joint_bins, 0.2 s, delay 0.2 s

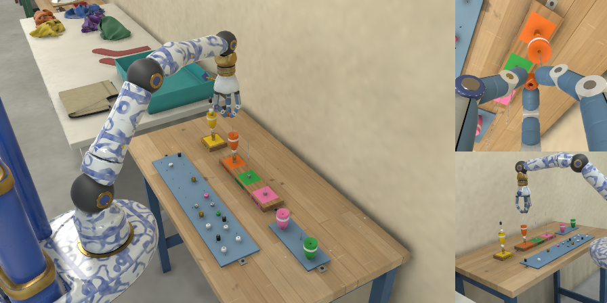R joints -4 37 1 61 0 82 23, 615 44 240, -1 1 -100, 95 -32 -1, 10, tips 0 -13 146, 11 6 146, -12 7 146. Torso joints 514. Base. Camera -287 -910 979, 56 60 -57, 71 -71 -5

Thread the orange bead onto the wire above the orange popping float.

128 129 128 127 128 128 128 0 128 128 128 128 128 128 128 128 128 128 128 128 128
